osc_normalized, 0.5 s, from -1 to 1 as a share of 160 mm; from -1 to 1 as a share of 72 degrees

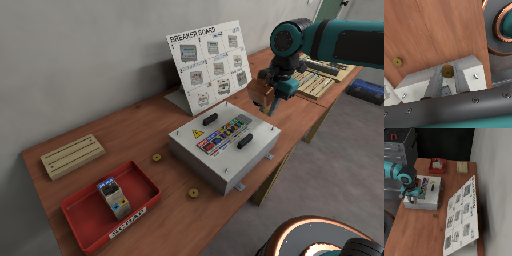R 478 -204 97, 0 0 -100, -90 43 0, 22. Base. Camera 488 373 460, 31 -69 -66, -90 -43 3

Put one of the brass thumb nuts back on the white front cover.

[-0.147, 0.256, 0.107, 0.001, -0.005, 0.722, 1.00, 0.000, 0.000, 0.000]
